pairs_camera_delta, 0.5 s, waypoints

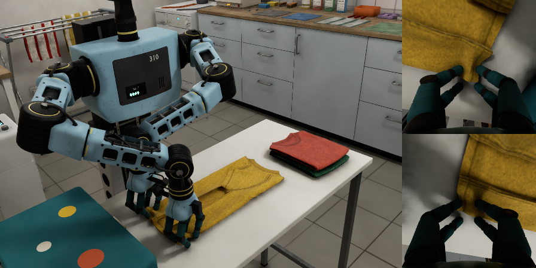R -39 260 952, 6 88 47, 55 -42 72, 20, tips 19 -19 131, 19 17 130, -19 17 131, -19 -19 131. L -154 211 1060, 6 88 47, -55 42 -72, 20, tips 18 19 131, 19 -17 130, -19 -18 131, -19 18 131. Base. Camera 688, -6 -88 -47

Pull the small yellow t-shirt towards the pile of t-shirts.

R: position x=+5 y=-2 z=+7 rotation rx=+0.0 ry=+0.2 rz=+0.0 grip=-14 thumb thumb_x=+0 thumb_y=+8 thumb_z=+0 index index_x=+0 index_y=-7 index_z=+1 middle middle_x=+0 middle_y=-9 middle_z=+0 ring ring_x=+0 ring_y=+7 ring_z=+0 | L: position x=+6 y=-1 z=+7 rotation rx=+0.2 ry=-0.1 rz=+0.2 grip=-14 thumb thumb_x=+0 thumb_y=-8 thumb_z=+0 index index_x=+0 index_y=+7 index_z=+1 middle middle_x=+0 middle_y=+9 middle_z=+0 ring ring_x=+0 ring_y=-9 ring_z=+0 | base forward=-1 left=+0 turn_left=+0.0
